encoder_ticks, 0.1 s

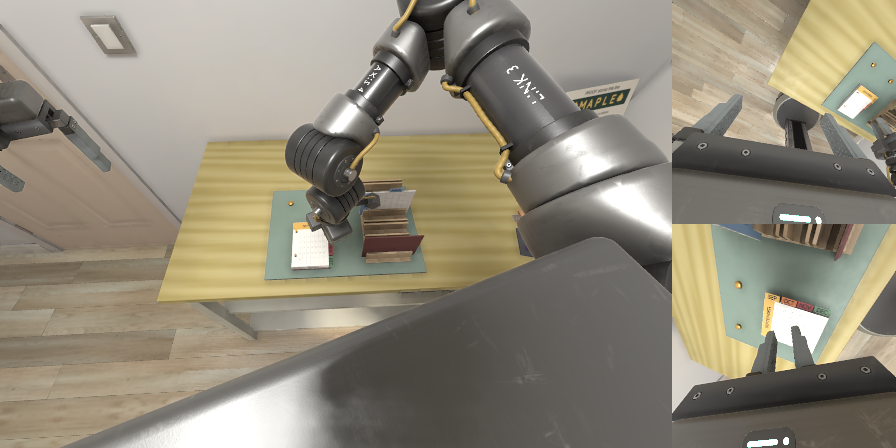R joints 103 8 -121 129 -68 -25 111, 433 -113 931, 33 1 -94, -94 -13 -32, 21. L joints 132 31 -123 100 -75 33 153, 525 277 1161, 0 0 -100, 0 -100 0, 110. Torso joints 772. Base. Head -20 57. Camera 116 -24 1454, 51 -19 -84, -34 -94 0
3216,2138,673,3521,1272,1766,3309,21,3547,2398,646,3186,1198,2421,3792,110,772,0,0,2048,1819,2701

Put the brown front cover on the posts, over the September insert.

3228,2099,662,3496,1231,1859,3399,24,3546,2398,646,3186,1198,2421,3791,110,772,0,0,2048,1819,2701
